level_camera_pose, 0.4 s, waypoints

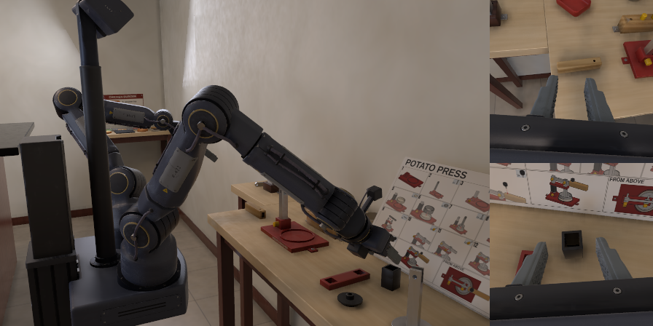R 314 404 920, 61 65 46, 60 0 -80, 58. L -121 280 1515, 75 64 15, 20 0 -98, 31. Base. Camera 500, 0 20 98, 100 2 0
R578601480561565546560500420058 L470570629575564515520500402031 B500500500

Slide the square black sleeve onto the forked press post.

R586618486561564546560500420058
